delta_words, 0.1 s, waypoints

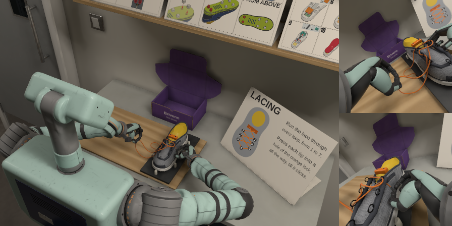R 31 1085 1003, -79 45 41, 49 5 87, 4, tips 14 28 90, 15 51 92, 5 37 63. L -129 1042 1028, 28 96 1, -46 14 -87, 0, tips 15 -34 91, 16 -43 93, 5 -38 52. Base. Camera 1150, 0 65 76, 100 0 0

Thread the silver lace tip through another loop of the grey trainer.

R left 3 down 2 away 1t500500500i500500500m500500498 L up 1 tipnear 1 open 1t501492495i502508494m500501501 B500499501
